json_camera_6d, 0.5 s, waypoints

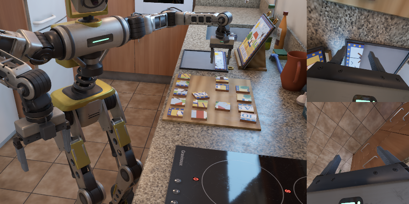R -281 143 817, -1 88 47, 72 -32 62, 110. L 330 -202 1531, 0 89 46, -97 -11 21, 67. Base. Camera 584, 1 -88 -47
{"right": {"position": [-0.281, 0.143, 0.817], "rotation": [-0.693, -0.345, 0.633, 0.721, -0.317, 0.617], "gripper": 0.110}, "left": {"position": [0.330, -0.202, 1.531], "rotation": [-0.236, 0.446, -0.864, -0.972, -0.109, 0.210], "gripper": 0.067}, "base": [0.000, 0.000, 0.000]}

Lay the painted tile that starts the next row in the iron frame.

{"right": {"position": [-0.281, 0.143, 0.817], "rotation": [-0.693, -0.345, 0.633, 0.721, -0.317, 0.617], "gripper": 0.110}, "left": {"position": [0.233, -0.166, 1.439], "rotation": [-0.829, 0.252, -0.500, -0.560, -0.393, 0.730], "gripper": 0.067}, "base": [0.000, 0.000, 0.000]}
